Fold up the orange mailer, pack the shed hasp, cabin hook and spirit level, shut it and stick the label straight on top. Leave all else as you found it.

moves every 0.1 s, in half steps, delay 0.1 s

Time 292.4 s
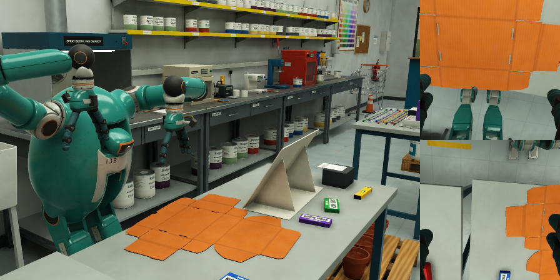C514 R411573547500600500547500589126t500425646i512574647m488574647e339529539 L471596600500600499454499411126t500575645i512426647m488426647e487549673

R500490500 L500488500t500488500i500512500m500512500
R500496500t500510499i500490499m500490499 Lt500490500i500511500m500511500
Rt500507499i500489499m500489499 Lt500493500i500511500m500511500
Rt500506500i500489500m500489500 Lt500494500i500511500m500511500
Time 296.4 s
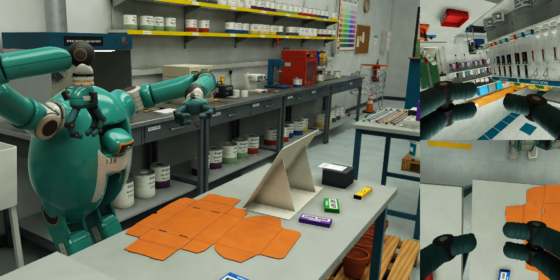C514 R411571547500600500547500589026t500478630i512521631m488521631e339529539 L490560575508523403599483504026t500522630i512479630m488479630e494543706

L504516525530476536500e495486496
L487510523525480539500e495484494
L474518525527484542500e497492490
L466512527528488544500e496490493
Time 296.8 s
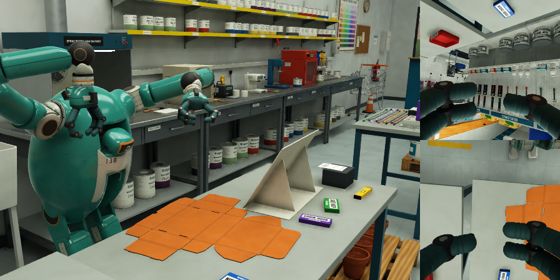C514 R411571547500600500547500589026t500478630i512521631m488521631e339529539 L492563581517548414597507523026t500522630i512479630m488479630e493540705

L462510531528490544500e496490493
L461514538529490543500e498494496
L466516552534490543500
L478518566538488539500e501504506
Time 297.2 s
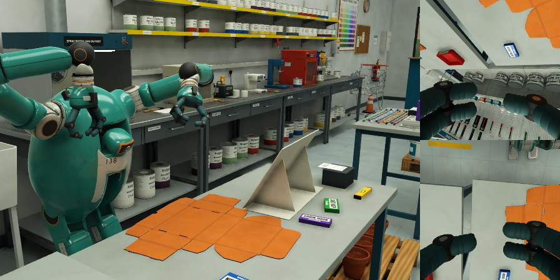C514 R411571547499600500547500589026t500478630i512521631m488521631e339529539 L484567589504568427588532535026t500522630i512479630m488479630e493538704

L498524573539484532500e504510512
L517530577538482525500e504512516
L533534580536480517500e506516520
L539530579535480511500e505514522
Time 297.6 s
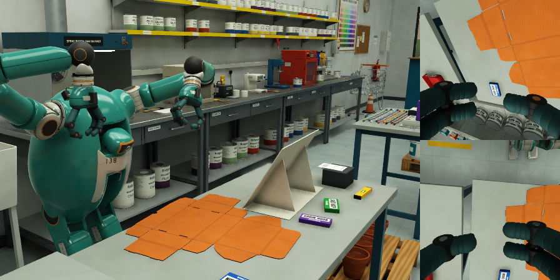C514 R410571547499600500547500589026t500478630i512521631m488521631e339529539 L482573605492586449574540555026t500522630i512479630m488479630e493540707

L545534578533478507500e505516522
L544526572530478505500e504512521
L540524567526480502500e502510521
L534524561523484501500e502512517
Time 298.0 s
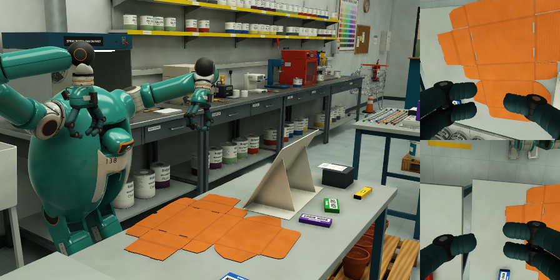C514 R411571547500600500546500589026t500478630i512521631m488521631e339529539 L492579623492595470560528574026t500522630i512479630m488479630e494543712

L530516554521484501500e501508515
L526516545519486501500e501508511
L519514537514490502500e500506509
L515506528509492500500e500504509
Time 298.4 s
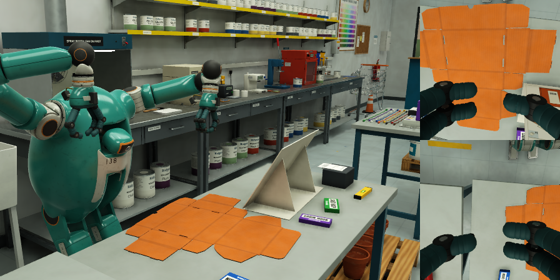C514 R411571547499600500547500589026t500478630i512521631m488521631e339529539 L498584635494599484551517585026t500522630i512479630m488479630e495545716

L509506518506496499500
L504504507504498500500
hold
hold
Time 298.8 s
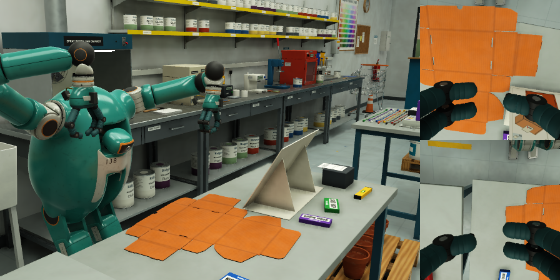C514 R411571547500600500547500589026t500478630i512521631m488521631e339529539 L501585640494599489547512587026t500522630i512479630m488479630e495546717

hold
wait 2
R500502500502498499500
R501504502504498498500
R504506503507496496500
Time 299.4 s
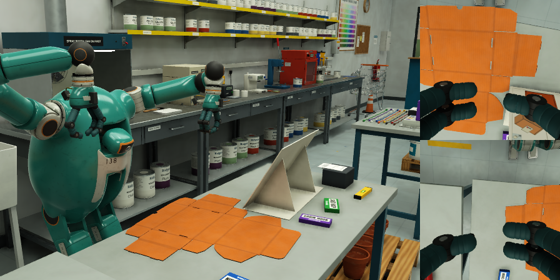C514 R411571547500600500546500589026t500478630i512521631m488521631e339529539 L501585639494599490547512587026t500522630i512479630m488479630e495546717

R505508504511492494500
R506510503512490494500
R507512505516490492500
R510514506517488489500e487512498
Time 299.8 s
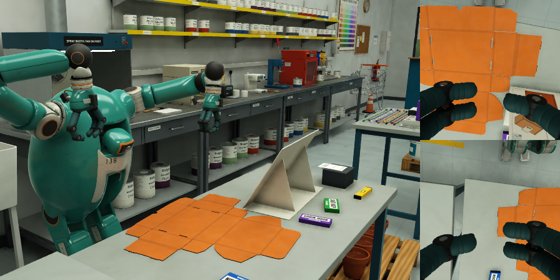C514 R412573548503600508541492591026t500478630i512521631m488521631e338531538 L501585639494599490547512587026t500522630i512479630m488479630e495546717

R511516508519486485500e485514497
R514514510522484482500
R519516510524484481500
R522516511525484478500
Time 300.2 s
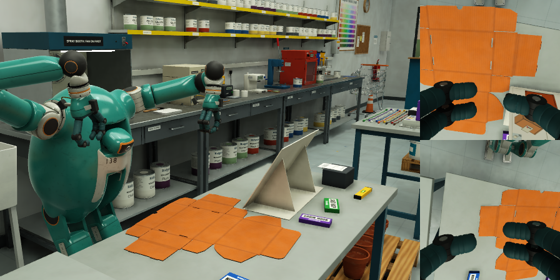C514 R415576551512596523529474592026t500478630i512521631m488521631e335535537 L501585639494599489547512587026t500522630i512479630m488479630e495546717

R526514511526484473500
R529512512526484468500
R533512512527484466500e490540485
R537510510528484463500e496544484
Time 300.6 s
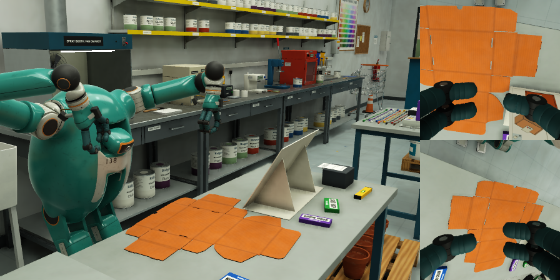C514 R421579554527586544511452587026t500478630i512521631m488521631e332541535 L501585639494599490547512587026t500522630i512479630m488479630e495546717

R544506511526486459500e498550483
R548506509524490456500e499552485 L500498500
R551508507525492453500e503554485
R556510503523496454500e506554486
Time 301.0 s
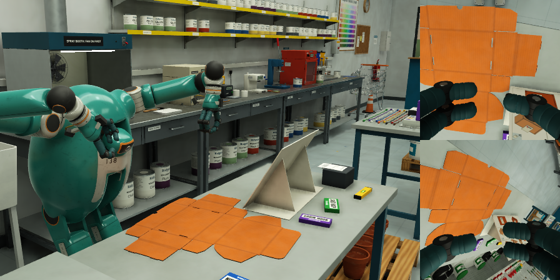C514 R431580557544564563484436576026t500478630i512521631m488521631e331551531 L501585639494599489547512587026t500522630i512479630m488479630e495546717

R561510500522502455500e512552485
R564512498520506456500e519556488
R569516498517508455500e523556488
R571524497513512460500e528552490
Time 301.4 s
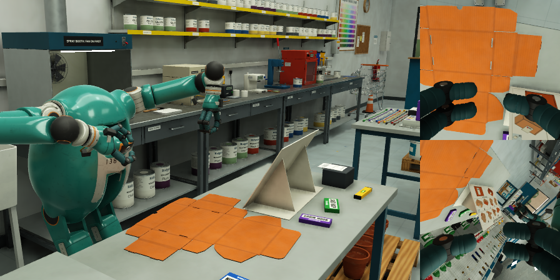C514 R444582558561534571462434564026t500478630i512521631m488521631e335564528 L501585639494599490547512587026t500522630i512479630m488479630e495546717

R574534500510516463500e536552490
R579546504507520469500e541554492
R589552506505526475500e551554494
R596550511504532482500e557554497
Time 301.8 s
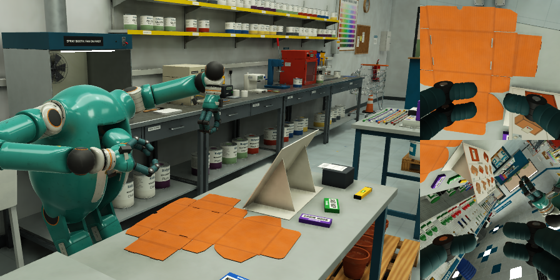C514 R461588559575509566451441564026t500478630i512521631m488521631e343576526 L501585639494599490547512587026t500522630i512479630m488479630e495546717

R594546512504536491500e557554502
R585532507506538499500e550550505
R572518501512540505500e543546509
R563508494516540510500
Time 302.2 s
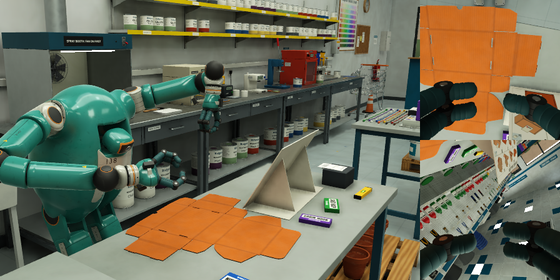C514 R482598560589500545464442573026t500478630i512521631m488521631e356587526 L501585639494599490547512587026t500522630i512479630m488479630e495546717

R547502487518538513500
R538500482523538513500
R527500479525538514500
R516506478527538517500e525540518
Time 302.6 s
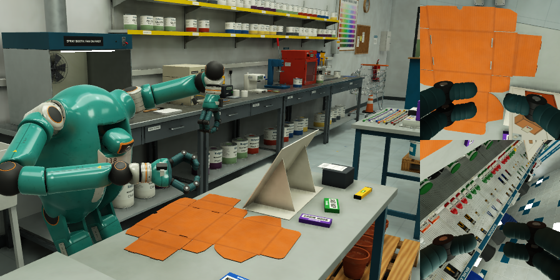C514 R494599558598504518490430570026t500478630i512521631m488521631e363597529 L501585639494599490547512587026t500522630i512479630m488479630e495546717

R509512477526536520500e525538518
R503520480524532524500e526538520
R497530486524528528500e529534521
R495542491519524533500e533526519
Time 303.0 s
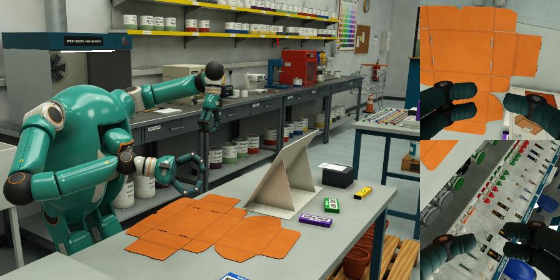C514 R497602553598519494519418554026t500478630i512521631m488521631e369605533 L501585639494599490547512587026t500522630i512479630m488479630e495546717

R496554500514518540500e541516517
R497568511508508550500e549502513
R499578523501494558500e558484508
R499578528494482562500e562470502
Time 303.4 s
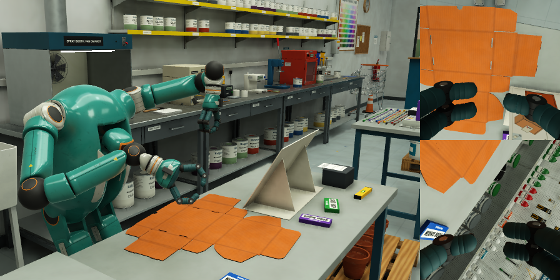C514 R495617554584553486554427542026t500478630i512521631m488521631e381608537 L501585639494599490547512587026t500522630i512479630m488479630e495546717

R497564524490474559500e560456498
R493550517490470555500e553452497
R489534510491468548500e546448498
R487526505494468541500e541448497
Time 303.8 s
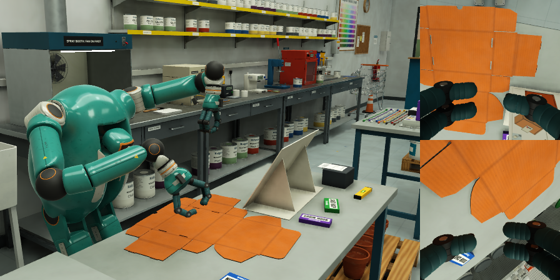C514 R494629558559580494568454557026t500478630i512521631m488521631e390601537 L501585639494599490547512587026t500522630i512479630m488479630e495546717

R484516499497470538500e535448498
R484508495498474535500e533452499
R486496494499476528500e530454500
R484494495501478524500e523458501
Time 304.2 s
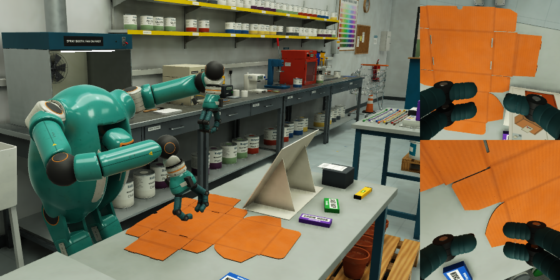C514 R490634559534594501563476574026t500478630i512521631m488521631e399589537 L501585639494599489547512587026t500522630i512479630m488479630e495546717

R487486493502480521500e522458502
R487486493503484519500e520464503
R488486495504486516500e515470503
R490482494502488512500e513472502
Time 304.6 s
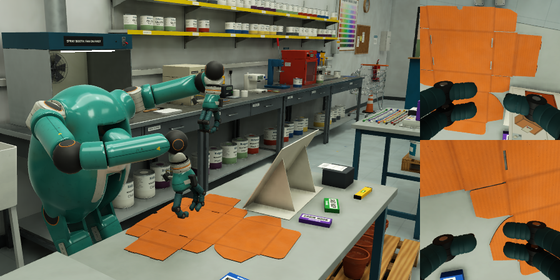C514 R486632557517598506555485582026t500478630i512521631m488521631e403581537 L501585639494599490547512587026t500522630i512479630m488479630e495546717

R493486495503490510500e511476503
R494488497504492507500e508482503
R495488496503494505500e505484502
R496494497502496504500e505490502
